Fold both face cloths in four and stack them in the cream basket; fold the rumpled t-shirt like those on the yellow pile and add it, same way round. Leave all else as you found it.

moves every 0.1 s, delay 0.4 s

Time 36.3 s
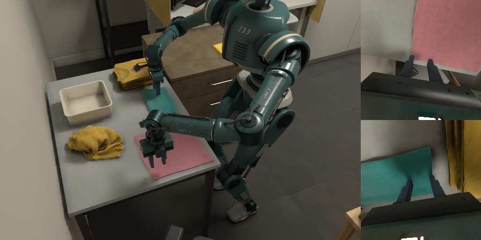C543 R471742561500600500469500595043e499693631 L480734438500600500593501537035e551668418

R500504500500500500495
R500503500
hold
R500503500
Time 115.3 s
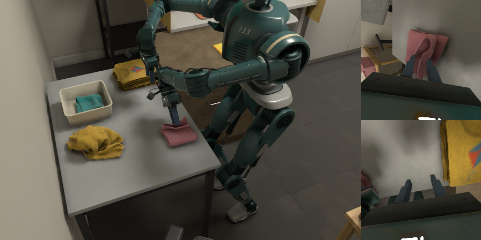C543 R466719555500600500463500593049e482659628 L496736494524575439472566570030e516663468

hold
hold
hold
hold
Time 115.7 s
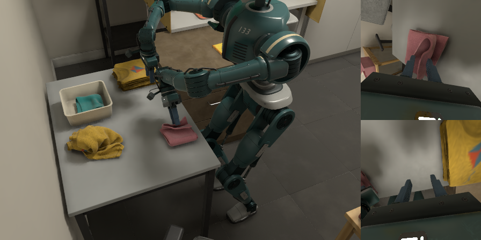C543 R466719555500600500463500593049e482659628 L496736494524575439472566570030e516663468

L498500504502500501500
L495500509505500502500
L493501513507500502500
L493501514508500503500
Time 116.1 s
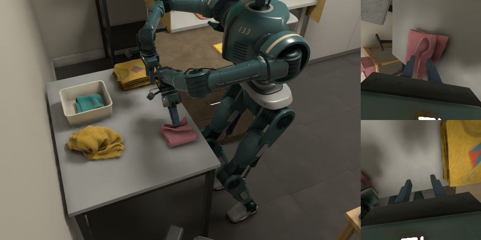C543 R466719555500600500463500593049e482659628 L497736494524575439472566570030e516663468

L494501514509500504500
L494500512510500504504
L495498510511500504500
L496495509512500505508e503493484
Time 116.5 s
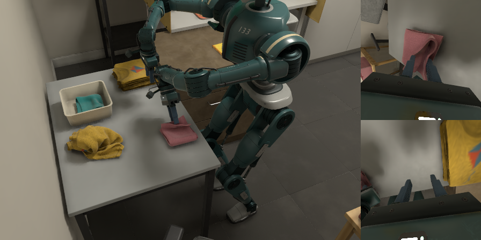C543 R466719555500600500463500593049e482659628 L494736498523580444470560574030e516663468

L497486507513500506500e504488479
L497477505514500506503e506487475
L498477503512499504500e507487476
L500482502508499503500e505490484
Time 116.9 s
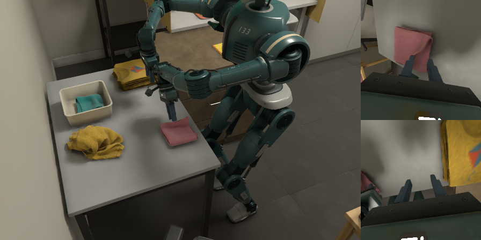C543 R466719555500600500463500593049e482659628 L492736503517589458467546583038e517661463

L500490501e503496492
hold
hold
hold
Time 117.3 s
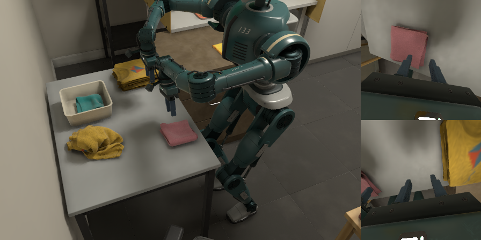C543 R466719555500600500463500593049e482659628 L491728505511596473464529589045e519657456

R502500495 L502498491502501501500
R506500489500500500503 L505494480503501502500
R509500482 L506491468504500503500
R511500478 L507490462504500504503
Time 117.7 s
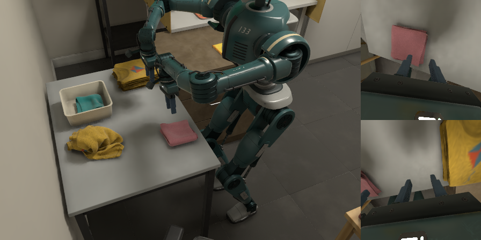C543 R466719555500600500463500593049e482659628 L491726505510597476463526589045e519656454

R512501476 L506489460505500504500
R513501475 L506489460505500504500
R514501474 L505490460505500504500e534490463
R513501473 L504491462505501504500
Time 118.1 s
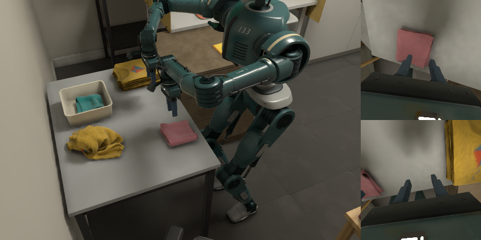C543 R468719549500600500463500593052e479660623 L493723495506598480463521591045e527654439

R513502473e492501473 L503490463505501504500
R514502472 L502491464505500504500
R515501471 L501492464504500504503
R515502470 L500493465504500504500
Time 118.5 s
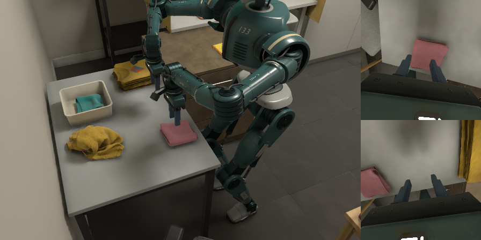C543 R473719540500600500463500593052e476662615 L495719480501599487463512592048e537651427

R516502468 L499493465502500504500
R518503465 L497494463500500504500
R520504461 L495494462499500503500
R521506458 L494494461498500503500e519494493
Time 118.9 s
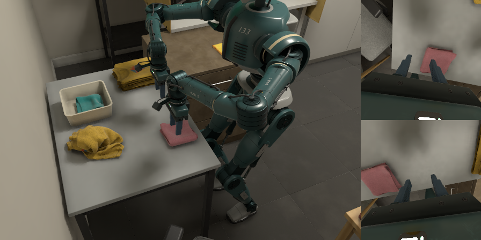C543 R480720526500600500463500593052e472664599 L496715462494600495463502593051e555650414

R521506457 L493494462498500503500
R521507458 L493494464498500503500
R520508461e511503460 L493496469499500503500
R517509466e511502467 L493496473499500504500
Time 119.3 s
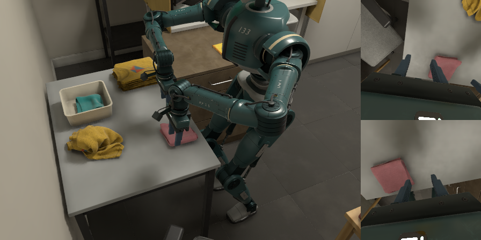C543 R486721512500600500463500593052e472666586 L495712449489599496463499593051e563649410

R513509473 L494497480498500503500
R510511481 L496498485498500503500
R506515488 L497500491
R504519491 L498500495
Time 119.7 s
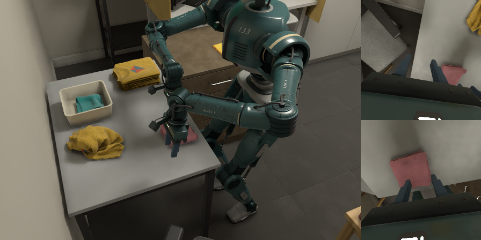C543 R496725493500600501463500593052e477668563 L491710432484599494463499593051e570648408

R503522493499499500500 L498500497
R503525496 L499500498
R502522498
R501515499 L500500499
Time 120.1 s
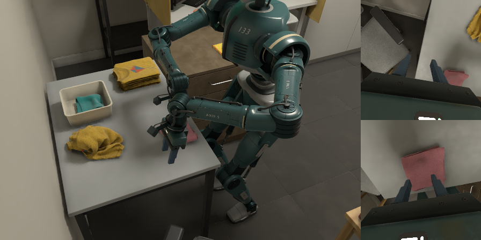C543 R500729485500600501463500593052e480670558 L490709427481598493463500593051e571648408

R500508499
L500500500
hold
hold
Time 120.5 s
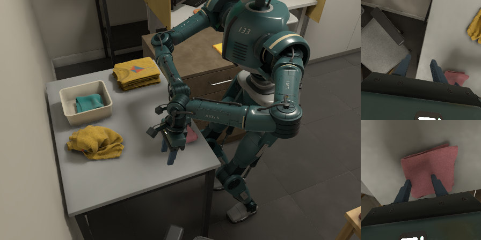C543 R501740483500600500462500593052e482676556 L489709426481598493463500593051e571648408

R500501501
R500502501
R500503500
hold
R500503500
hold
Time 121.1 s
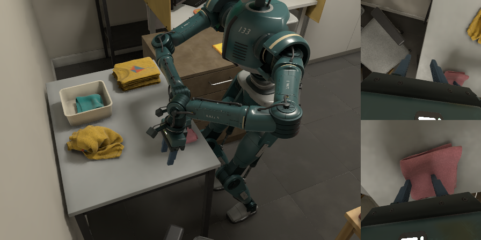C543 R501741483500600500462500593052e483677556 L489709426481598493463500593051e571648408

R500503500500500500494
hold
hold
R500503501
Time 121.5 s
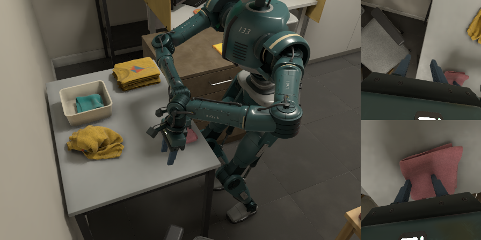C543 R501742483500600500462501593051e483677556 L489709426481598493463500593051e571648408

hold
hold
R500503500
hold
R500504500501500500492
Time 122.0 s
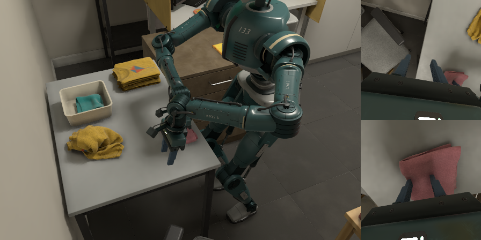C543 R501742483500600499462501593046e483677556 L489709426481598493463500593051e571648408

hold
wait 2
R500502501500500500492
R500503501
hold
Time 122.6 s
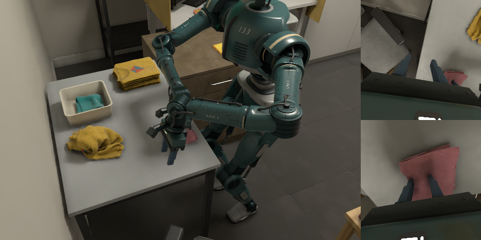C543 R501742483500600500462500593038e483677556 L489709426481598493463500593051e571648408

hold
R499504500501501500491
hold
R500503500500500500500
hold
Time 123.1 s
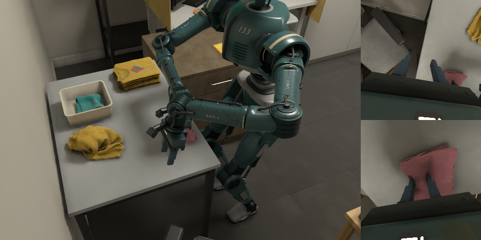C543 R501742483500600499462501592031e483677556 L489709426481598493463500593051e571648408

R500504501500500500490
R500504501500500500490
hold
hold
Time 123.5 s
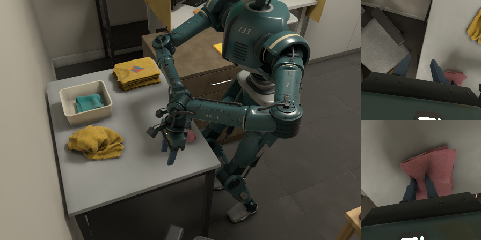C543 R501742483500600500462500593024e483677556 L489709426481598493463500593051e571648408

R500503501501500499491
hold
R500504500
hold
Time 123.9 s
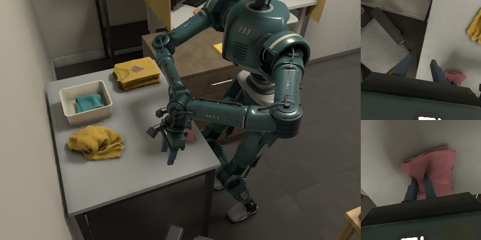C543 R501742483500600499462501593019e483677556 L489709426481598493463500593051e571648408

R500504501500501500492
R500504501500501500492
hold
hold
hold
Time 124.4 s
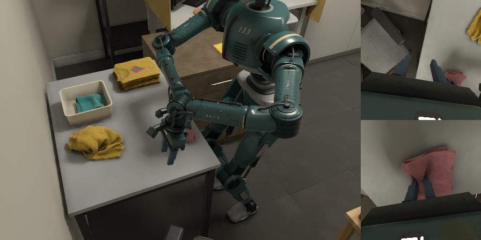C543 R501742483501600500462500592016e483677556 L489709426481598493463500593051e571648408

hold
hold
R500503500
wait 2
R499495500500499500500
R499490501500498500500
R498483501501497500500
R497477501501497500493
R496474501500497500493
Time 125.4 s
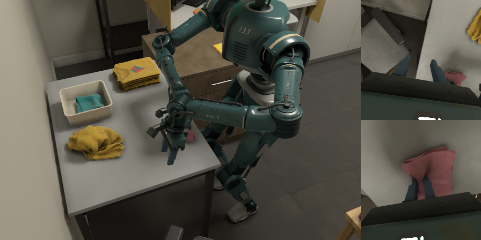C543 R501742483500600500462500593016e483677556 L489709426481598493463500593051e571648408

R494475503500496501493
R493478504500494501500
R491480505500491502500
R488481509500488502500
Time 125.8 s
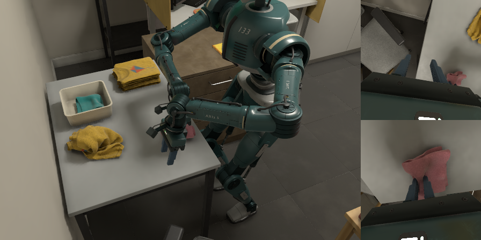C543 R500734484500600500458500591013e481673557 L489709426481598493463500593051e571648408

R484480513501486503500
R479480516501486503500
R476481519500486503500e489483521
R472482523500485503500e488482528
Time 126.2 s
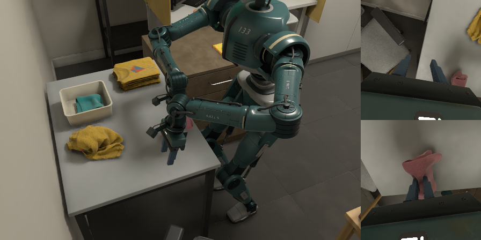C543 R497726485499600500450499587013e479669558 L489709426481598493463500593051e571648408

R469482525500485503500
R468483526501485503500
R466485527501485504500
R465487527500485503500
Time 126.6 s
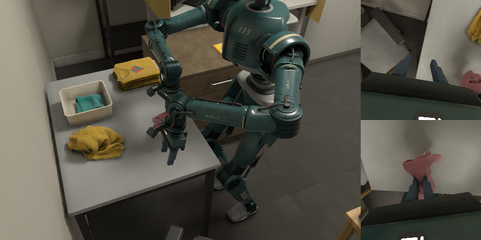C543 R487716493494600499432496573013e473661569 L489709426481598493463500593051e571648408

R465488525500485503500
R465490524501485503500
R465492522501485504500
R466495520500486504500
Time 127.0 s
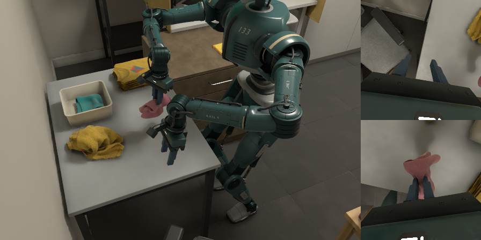C543 R475710503489599498419493559013e471657579 L489709426481598493463500593051e571648408

R467498517500486504500
R467499515501487505500
R467500513502487506500e501494512
R467500512502487507500
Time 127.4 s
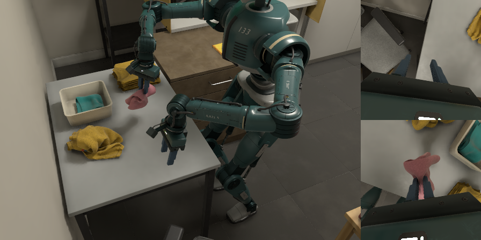C543 R460705514486599495409489541013e470654592 L489709426481598493463500593051e571648408

R466500511502488507500
R465501511502488506500
R464501510502488506500
R463501508501488507500
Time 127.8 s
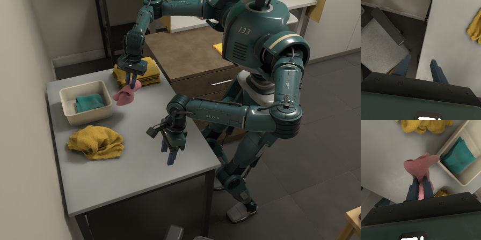C543 R444705522479598493404481520012e471652600 L489709426481598493463500593051e571648408

R463501508501488507500
R462502507502488506500
R462502506502488506500
R461503505502488507500
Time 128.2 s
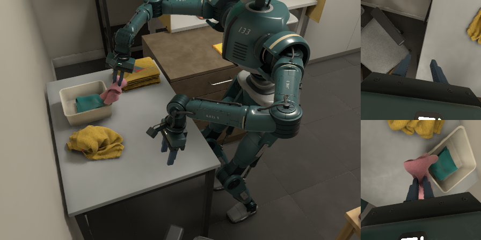C543 R431705526473596492404473505012e471652601 L489709426481598493463500593051e571648408

R460503504502488507500e499500490
R460504503502488507500
R460504502501488507500
R468504501501490505500
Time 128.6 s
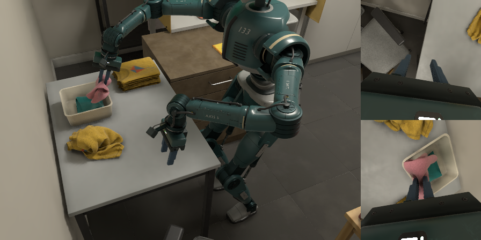C543 R412706530465593489408464486012e471654600 L489709426481598493463500593051e571648408

R478502500501493504500
R489501500
hold
hold
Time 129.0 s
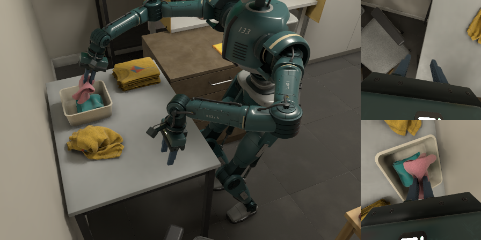C543 R396708531460590485415457471012e470655593 L489709426481598493463500593051e571648408

hold
R500500499500499501500
hold
R500500500
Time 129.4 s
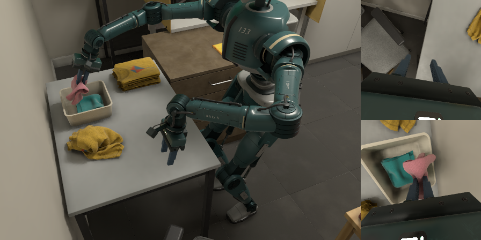C543 R391708532458589484417455467012e470656591 L489709426481598493463500593051e571648408

hold
hold
hold
hold
R500501500
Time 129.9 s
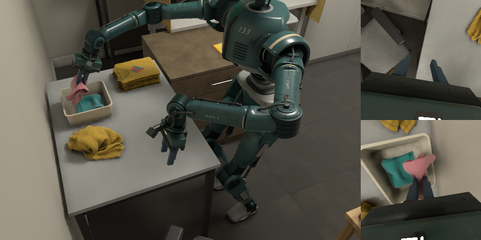C543 R391708531457589483418454467012e470656591 L489709426481598493463500593051e571648408

R498505499500499501500
R495511498
R494517497499499502500
R495520496499499503500
R497520498499499503500
R498518500
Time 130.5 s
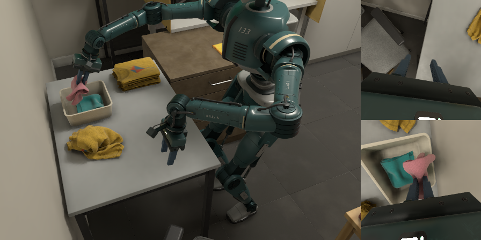C543 R391710531457589483418454467012e470657590 L489709426481598493463500593051e571648408

R502517501500499500500
R506515501501499498500
R508514503502500496500
R510514504502500496500
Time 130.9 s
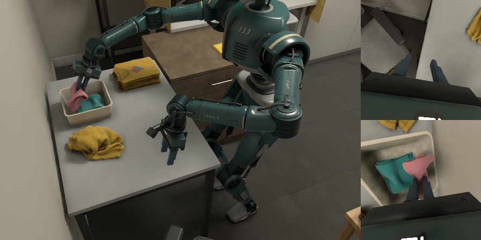C543 R389718530455587482419451467012e471662589 L489709426481598493463500593051e571648408

R510513504502500495500
R510513505503499494500
R509512504504499493500
R509512504504500492500
